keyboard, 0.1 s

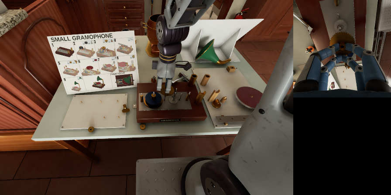R 74 418 379, 0 100 -1, -10 -1 -100, 9, tips 19 -12 145, 18 14 145, -18 3 146, -18 -6 145. Base. Head -3 53. Camera 554, 0 79 61, 100 0 0

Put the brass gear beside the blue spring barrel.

> f5 x9
